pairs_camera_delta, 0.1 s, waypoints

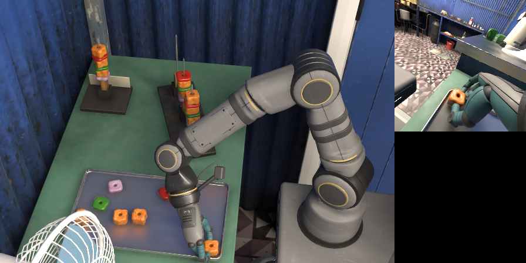R 26 246 1163, 40 66 64, -13 73 -67, 14, tips 14 20 91, 14 56 92, 6 37 55. Base. Camera 1814, 0 -68 -74

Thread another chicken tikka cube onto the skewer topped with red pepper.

position x=-2 y=-55 z=-39 grip=-14 thumb thumb_x=+0 thumb_y=+3 thumb_z=-1 index index_x=+0 index_y=-5 index_z=-1 middle middle_x=+0 middle_y=+0 middle_z=-2 | base forward=+0 left=+0 turn_left=+0.0
